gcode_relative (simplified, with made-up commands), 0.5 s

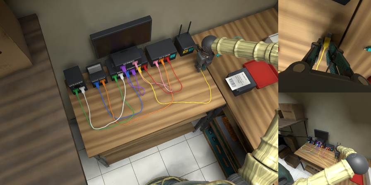R 734 -441 27, -1 0 -100, 2 -100 0, 23. Camera 206 136 1320, 36 -13 -92, -36 -93 -1

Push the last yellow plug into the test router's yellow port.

G91 G1 X-0.3 Y-0.2 Z-7.1
